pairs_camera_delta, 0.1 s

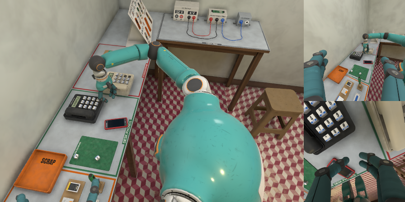R -231 -18 1030, 5 64 77, 61 -63 48, 23, tips 0 -21 146, 12 19 146, -12 19 147. L -201 206 422, -31 -61 72, 95 -13 30, 126, tips 0 75 145, 12 -74 147, -12 -74 147. Base. Camera 879, 0 -64 -77

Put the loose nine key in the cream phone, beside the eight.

R: position x=-7 y=+60 z=-50 rotation rx=-1.4 ry=-15.1 rz=-16.7 grip=-1 thumb thumb_x=+0 thumb_y=+0 thumb_z=+0 index index_x=+0 index_y=+0 index_z=+1 middle middle_x=+0 middle_y=+0 middle_z=+0 | L: position x=+0 y=+0 z=+0 | base forward=+0 left=+0 turn_left=+0.0
